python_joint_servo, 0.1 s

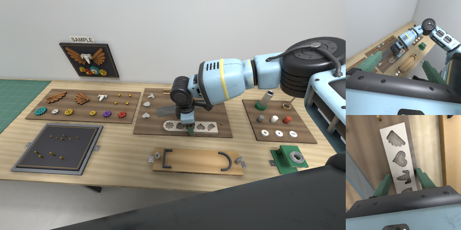R joints 117 22 -118 90 91 -78 -9, 501 -165 29, -6 -25 -97, -97 24 0, 67. L joints 122 32 -40 110 -76 89 18, 401 59 528, 27 -72 -64, -94 -35 0, 110. Torso joints 431. Base. Head -11 51. Camera 176 -15 535, 62 -12 -78, -20 -98 0
right.servo_j([2.041, 0.386, -2.057, 1.563, 1.586, -1.360, -0.164])
right.gripper.move(0.067)
left.servo_j([2.128, 0.559, -0.691, 1.925, -1.329, 1.550, 0.320])
left.gripper.move(0.110)
torso.move(0.431)
base.move(0.000, 0.000, 0.000)
head.move(-0.200, 0.890)

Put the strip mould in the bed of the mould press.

right.servo_j([2.032, 0.383, -2.059, 1.557, 1.578, -1.353, -0.162])
